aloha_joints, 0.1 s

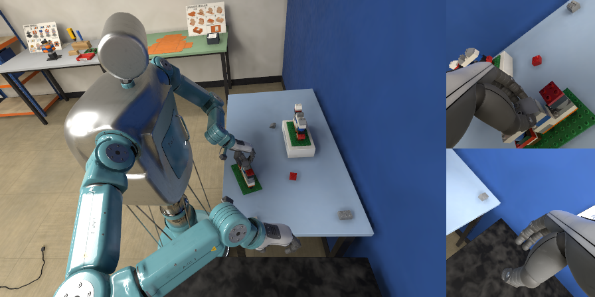R joints 49 79 -46 119 64 -60 32, 454 -360 290, 0 0 -100, 99 15 0, 47, tips 15 16 124, 21 78 125, 4 78 125. L joints 40 23 -75 120 3 -109 93, 371 81 138, 0 0 -100, -94 -34 0, 26, tips 15 -25 124, 20 -66 125, 3 -66 125. Torso joints 396. Base. Camera 402 -613 926, -12 70 -70, 99 6 -11
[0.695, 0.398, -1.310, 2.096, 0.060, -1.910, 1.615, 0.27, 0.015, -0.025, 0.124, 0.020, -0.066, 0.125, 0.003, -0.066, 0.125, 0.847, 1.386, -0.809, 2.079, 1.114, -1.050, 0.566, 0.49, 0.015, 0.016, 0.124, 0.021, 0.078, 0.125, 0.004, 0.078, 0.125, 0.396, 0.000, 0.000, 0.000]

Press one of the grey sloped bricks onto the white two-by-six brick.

[0.695, 0.400, -1.309, 2.097, 0.062, -1.908, 1.614, 0.11, 0.018, -0.050, 0.116, 0.020, -0.049, 0.119, 0.004, -0.058, 0.122, 0.846, 1.386, -0.809, 2.079, 1.114, -1.050, 0.566, 0.50, 0.015, 0.016, 0.124, 0.021, 0.078, 0.125, 0.004, 0.078, 0.125, 0.396, 0.000, 0.000, 0.000]
